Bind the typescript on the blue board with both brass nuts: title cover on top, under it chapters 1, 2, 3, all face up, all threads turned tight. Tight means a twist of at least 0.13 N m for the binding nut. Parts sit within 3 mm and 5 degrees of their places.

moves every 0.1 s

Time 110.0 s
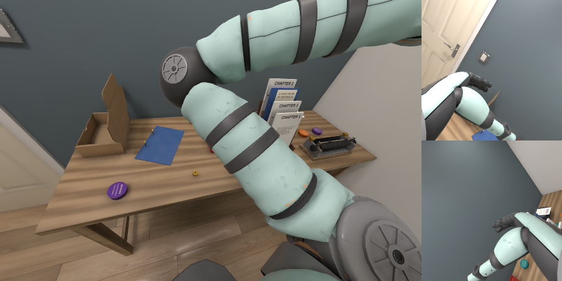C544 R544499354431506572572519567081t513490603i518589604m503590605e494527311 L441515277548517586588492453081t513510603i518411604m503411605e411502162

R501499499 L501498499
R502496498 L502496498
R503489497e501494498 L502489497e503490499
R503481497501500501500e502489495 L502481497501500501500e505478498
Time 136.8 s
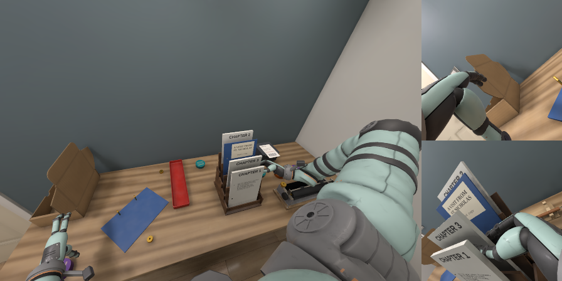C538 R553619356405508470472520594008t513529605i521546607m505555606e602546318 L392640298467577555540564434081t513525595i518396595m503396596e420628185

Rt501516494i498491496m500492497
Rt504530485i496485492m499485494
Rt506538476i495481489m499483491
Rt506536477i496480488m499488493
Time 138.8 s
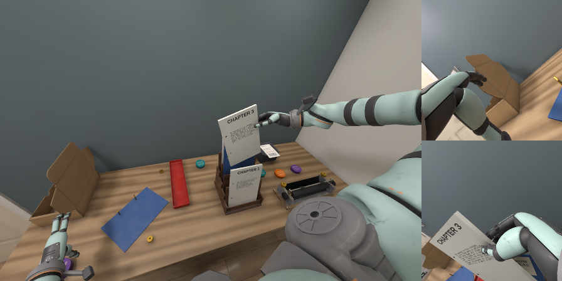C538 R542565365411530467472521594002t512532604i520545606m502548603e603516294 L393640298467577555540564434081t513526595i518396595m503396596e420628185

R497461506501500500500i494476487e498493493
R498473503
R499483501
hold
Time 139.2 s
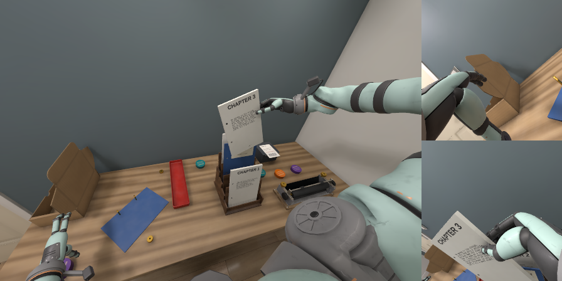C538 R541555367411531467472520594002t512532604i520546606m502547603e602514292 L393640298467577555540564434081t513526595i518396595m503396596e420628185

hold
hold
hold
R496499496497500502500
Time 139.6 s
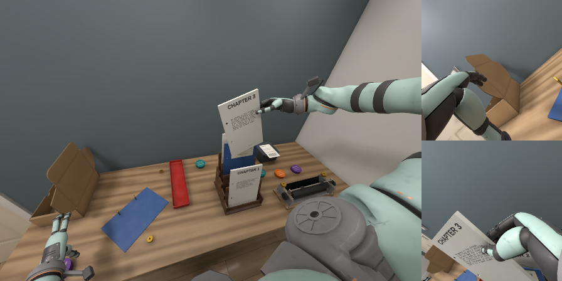C538 R541555367411530467472521594002t512532604i520546606m502547603e602514292 L392640298467577555540564434081t513526595i518396595m503396596e420628185

R492501494494501504500
R486504491491503506500
R481506489487504508500i494475486
R478507487485505509500
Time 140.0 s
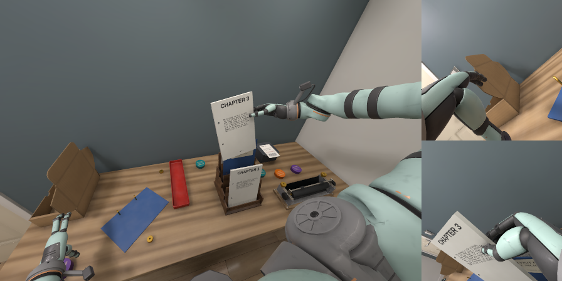C538 R534558363407516467474533591002t512532604i520545606m502547603e602514293 L392640298467577555540564434081t513525595i518396595m503396596e420628185

R477507487485505508500
R476508487484504508500
R475508488484504508500
R475508488484504508500
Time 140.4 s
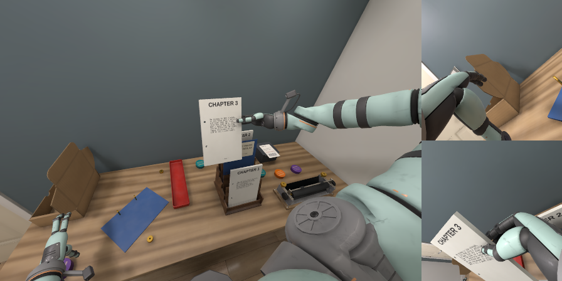C538 R523562359404497472475551582002t512532604i520545606m502547603e602516295 L393640298467577555540564434081t513526595i518396595m503396596e420628185

R475508488483504508500
R474508489483504507500
R473508490483503507500
R473509490483503507500
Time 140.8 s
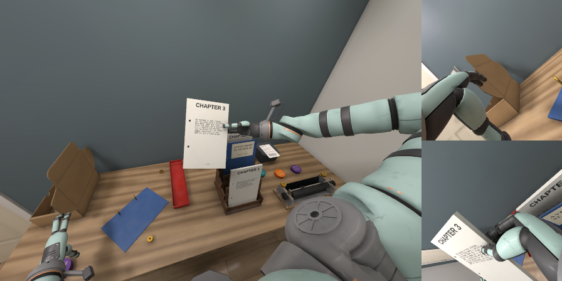C538 R512566355404480480472568568002t512532604i520545606m502548603e603520300 L393640298467577555540564434081t513525595i518396595m503396596e420628185

R472509490483503506500
R472509490483503505500
R472509491483503505500t506536479i494475485m502485491
R470510492482502505500
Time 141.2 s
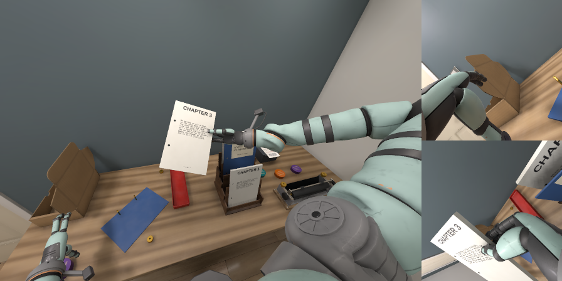C538 R499570352405469492469581549002t512532604i520545606m503548603e602527309 L393640298467577555540564434081t513526595i518396595m503396596e420628185

R469510492482502505500
R469511492482503504500
R469512492482502504500
R468513492482502503500
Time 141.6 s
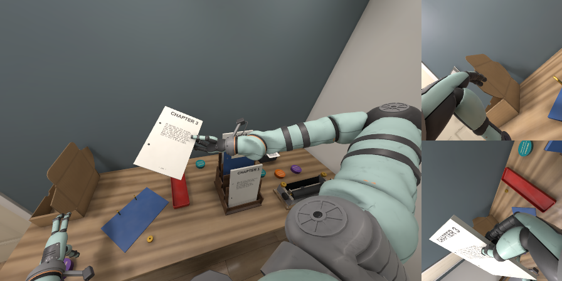C538 R486576349408462504464590526002t511531605i519544605m504548603e598538320 L393640298467577555540564434081t513525595i518396595m503396596e420628185

R467514492482502502500
R465517491482502501500
R463520491482502500500t508538478i495477487m500485492e465514530 Le500500499
R462523491482503499500
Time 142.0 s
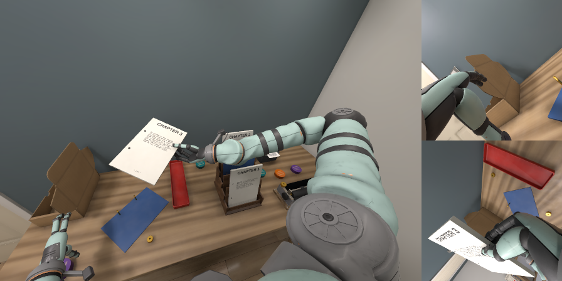C538 R472584347408463515464593505002t510531605i519543605m504548603e586548333 L393640298467577555540564434081t513526595i518396595m503396596e420628185

R462526489483504498500m500486493
R464531487485504495500t510537477i495478487m497489494
R466534485487505493500i495481488m497487493
R470537482491506492500t516537478m500482489
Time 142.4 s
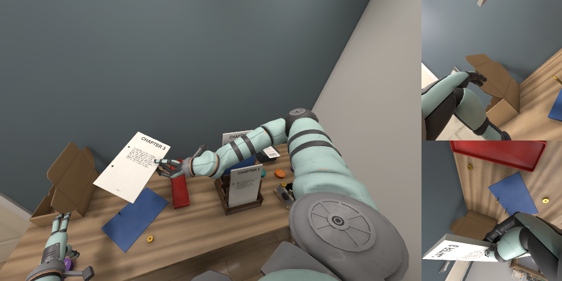C538 R454600341408476530470594484000t505533603i519540604m505550604e567554343 L393640298467577555540564434081t513526595i518396595m503396596e420628185

R474539480495507490500
R480541478498508488500t517536479m499482490
R485541475500509487500
R489540474502510486500e448520499
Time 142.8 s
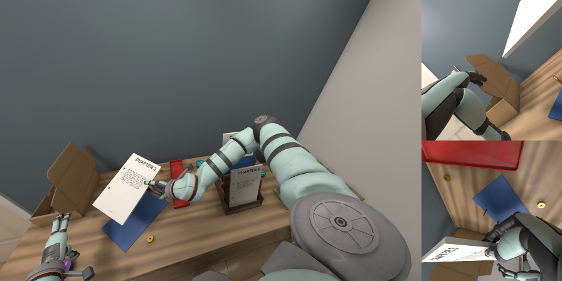C538 R446620332409494541486598485000t505533603i519540604m505550604e545562346 L393640298467577555540564434081t513525595i518396595m503396596e420628185

R492538475504509487500t518536478e452522495
R496533481504507490500t519536477i495481488m499481489
R499528488502505494500
R500524494
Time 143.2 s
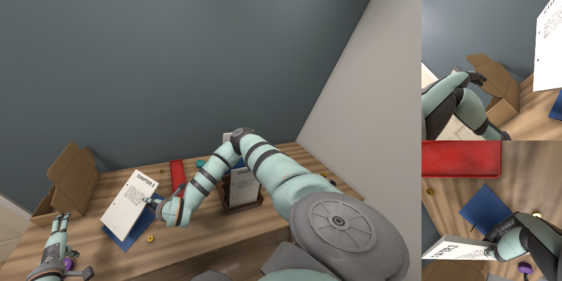C538 R444635325413503550498600491000t506533604i519540604m506550604e530572344 L393640298467577555540564434081t513525595i518396595m503396596e421628185

R501519498500501499500
R502513499t519537477i495481488m498482489
R501508499
hold
